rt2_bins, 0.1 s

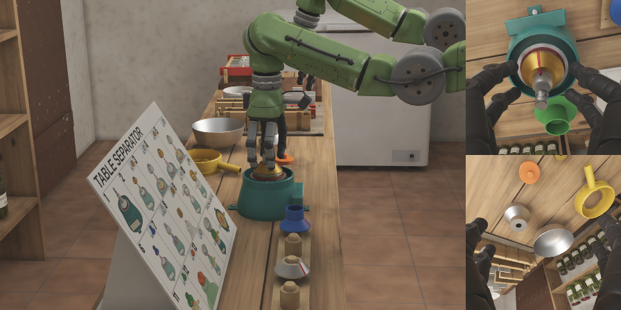R 542 -279 203, 34 -6 -94, 73 65 22, 126, tips 18 -71 146, 18 71 147, -18 71 147, -18 -71 147. L 565 47 116, 1 -1 -100, 21 98 0, 56, tips 19 36 146, 18 -36 147, -18 -36 147, -18 36 147. Base. Camera 476 1462 594, 11 -94 -32, -99 -10 -3

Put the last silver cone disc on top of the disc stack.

0 128 128 128 128 128 128 0 128 128 128 128 128 128 128 128 128 128 128 128 128 132 145 128 128 130 140 128 128 128 128 128 128 128 128 128 128 128 128 128 128 128
